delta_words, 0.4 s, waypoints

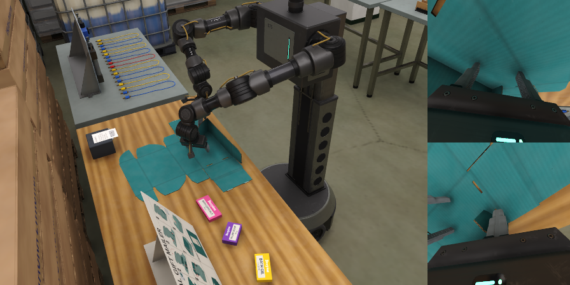R -142 1074 1491, -15 99 -8, -6 7 100, 0. L -147 1099 1350, 14 87 48, -96 0 29, 80. Base. Camera 1117, -4 62 78, 100 7 0

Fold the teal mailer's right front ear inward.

R right 36 down 10 near 34 tipaway 3 tipright 6 open 1 L right 3 down 13 away 3 tipaway 0 open 1 B500500500
